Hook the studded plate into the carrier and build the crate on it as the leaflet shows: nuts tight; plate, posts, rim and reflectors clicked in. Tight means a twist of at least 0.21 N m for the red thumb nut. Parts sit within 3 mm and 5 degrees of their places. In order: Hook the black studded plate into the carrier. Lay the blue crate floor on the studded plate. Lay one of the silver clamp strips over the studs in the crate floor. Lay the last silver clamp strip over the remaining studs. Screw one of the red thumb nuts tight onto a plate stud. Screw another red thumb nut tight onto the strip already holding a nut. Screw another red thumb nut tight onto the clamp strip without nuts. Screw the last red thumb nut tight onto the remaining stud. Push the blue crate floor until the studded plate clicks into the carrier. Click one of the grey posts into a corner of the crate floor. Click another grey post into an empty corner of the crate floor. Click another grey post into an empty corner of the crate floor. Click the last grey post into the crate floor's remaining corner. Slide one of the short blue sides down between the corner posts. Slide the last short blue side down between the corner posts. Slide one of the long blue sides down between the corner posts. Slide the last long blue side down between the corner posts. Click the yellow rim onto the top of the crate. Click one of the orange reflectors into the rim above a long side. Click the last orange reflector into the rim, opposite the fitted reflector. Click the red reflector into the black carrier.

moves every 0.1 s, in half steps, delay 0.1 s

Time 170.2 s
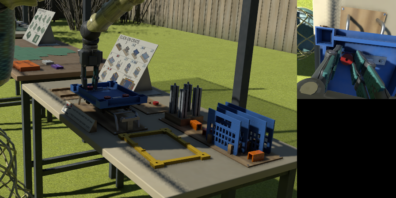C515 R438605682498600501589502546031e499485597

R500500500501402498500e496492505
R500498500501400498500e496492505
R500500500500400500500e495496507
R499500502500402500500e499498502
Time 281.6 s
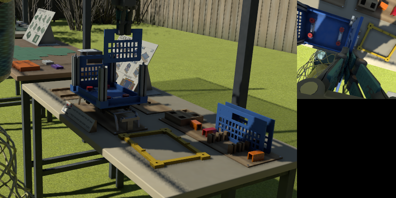C515 R476541642498600501554501416004e492460524

R508520501501500498500
R506524500
R500522500
R497518501
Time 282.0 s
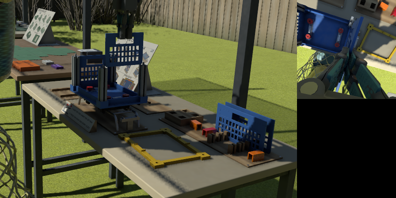C515 R477545642499600501554501416004e492461524

R497514501
R498508499
R500502500
hold
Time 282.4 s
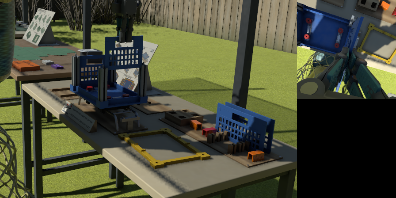C515 R477548642499600501554501416004e493462525

hold
R497534501e509522503
R498570499e516536508
R502592501e519540513
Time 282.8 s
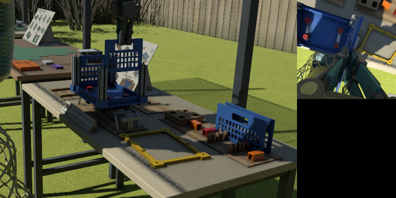C515 R476553642499600501554501416004e494464526

R501592503e519540519
R497582501e516534514
R498564499e512530515
R500544500
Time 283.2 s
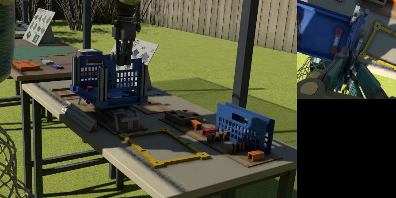C515 R477572642499600501554501416004e497472530

R500528500
hold
hold
hold
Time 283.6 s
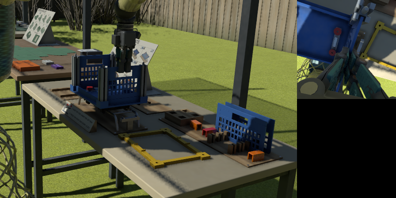C515 R477577642499600501554501416004e499475531

R500500500
R500502500
R502502501
hold
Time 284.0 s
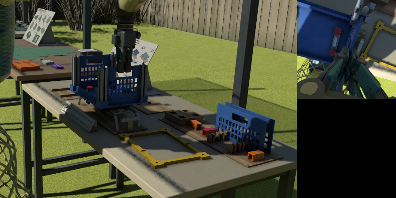C515 R477577642499600501554501416004e499475531

R500502500
hold
hold
R500500500500500500500
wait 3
R499500502500500500512
hold
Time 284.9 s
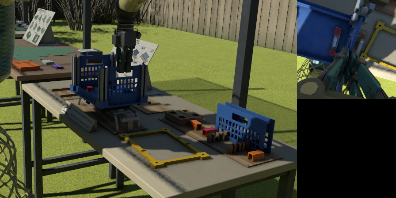C515 R477577642498600501554502416004e499475531

hold
hold
R500488500500498500500
R501460498501496498500
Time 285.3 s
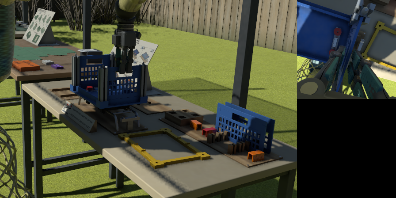C515 R477577642498600501554502416018e499475531

R510442495501490498506e487476476
R534450487500478500500e487492470
R561472479497468501500e490502462
R578492473498464499500e491512461
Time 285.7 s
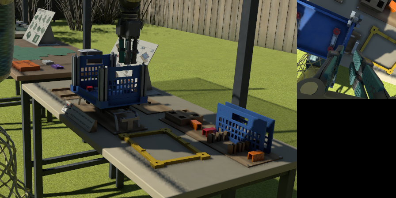C515 R482567640499600501564502424024e496472526

R585506469500464500500
R590512468500464500500
R594514468498464499500e496520475
R597518467499464497500e497524478
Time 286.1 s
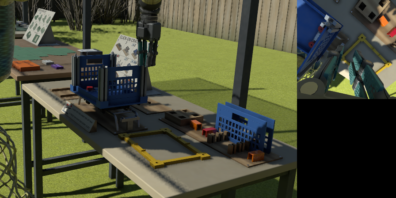C515 R502568633498600501583502444024e495475518

R598518465501464498500e497522480
R596516464501466498500e497518484
R595516466499466497500e500518489
R596516469499464497500e503516499
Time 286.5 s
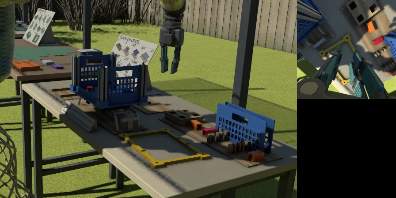C515 R523572626498600501595502468024e494480514

R596516469498464499500e504516501
R595516466498464499500e505518504
R595516466499464497500e506518506
R596514469501464498500e509518512
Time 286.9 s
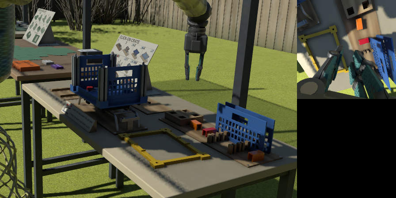C515 R545576618498600500600502495024e495484514

R596516469501466498500e509516516
R596516469499466497500e510516520
R594516468499464497500e512518526
R592516469499464497500e513522528
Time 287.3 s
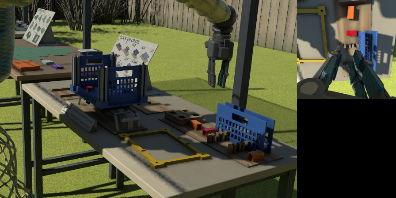C515 R566580611498600500598502521024e497488518

R584522473499464497500
R575530476501466498500
R557542482501470498500
R535560491499478497500
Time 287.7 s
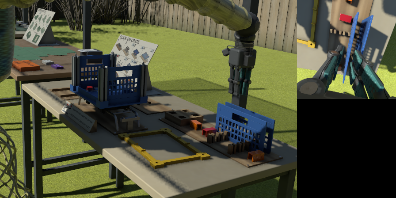C515 R584586605498600500589501546024e500493525

R515562499499486497500e507534517
R503536503
hold
R497496503501500498500
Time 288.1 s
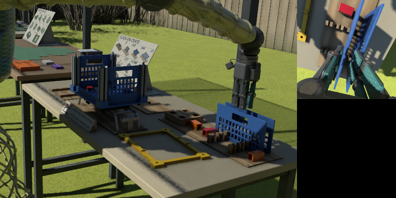C515 R588596604499600500584501554024e502500529

hold
R497504501
R496514501
R494524500
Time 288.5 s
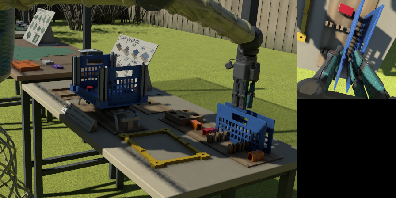C515 R587597604499600500584500554024e502500529

R496528501
R497530501
R499532502
R499528502
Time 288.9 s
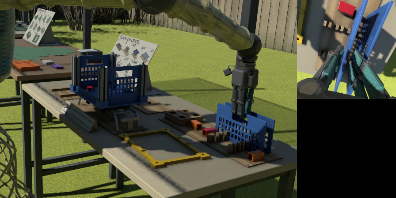C515 R587603604499600500584500554024e502502530

R499512502501500498500
R497500501
hold
R497498501500500500476
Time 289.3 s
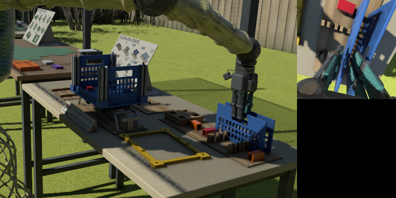C515 R587606604500600500584500554024e502503530

hold
hold
R500498500
hold
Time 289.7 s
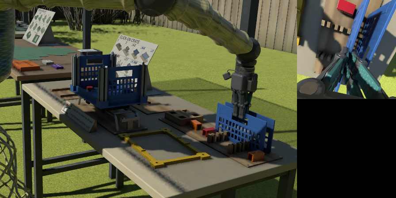C515 R587606604500600500584500554004e502503530

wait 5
R497496501
R497496503
hold
hold
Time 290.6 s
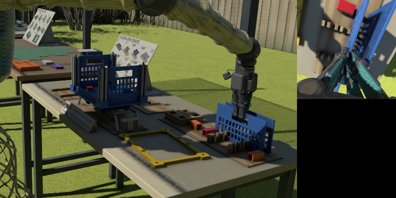C515 R587606604500600500584500554004e502503530

hold
R498468499e499494491
R496436501e494478481
R481414506e492462476
R463408514e487452470
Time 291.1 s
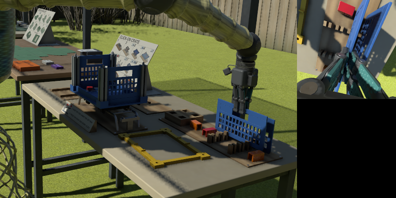C515 R587600604500600500584500554004e502501528

R443414522e486452467
R429424528e486462467
R421434531
R418438532
